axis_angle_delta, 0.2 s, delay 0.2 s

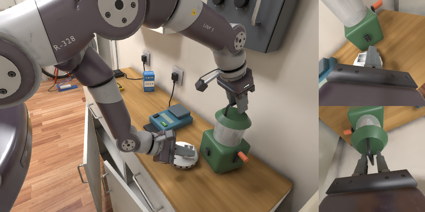R 706 -202 242, 45 -7 -89, 16 99 1, 28. L 571 -173 68, 85 -30 -43, -51 -67 -54, 0. Camera 258 -478 534, 43 71 -55, 87 -50 4

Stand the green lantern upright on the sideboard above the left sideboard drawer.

right position: -0.4 0.0 0.4; rotation: -0.24 -0.20 -0.95 1.2
left position: 0.0 0.0 0.0
